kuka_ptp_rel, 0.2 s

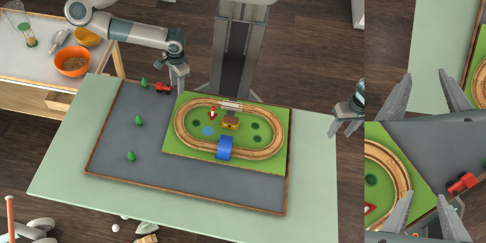R joints 56 49 -105 138 -136 81 -39, 314 -210 110, 0 1 -100, -71 -70 -1, 46. L joints 88 70 -122 118 72 -61 -110, 443 420 168, 0 0 -100, 29 -96 0, 52. Torso joints 846. Base. Camera 1173 9 1203, -53 -12 -84, -22 98 -1

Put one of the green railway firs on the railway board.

R: PTP_REL {A1 -0.01, A2 9.17, A3 -2.03, A4 1.11, A5 -1.91, A6 -5.29, A7 -5.78}
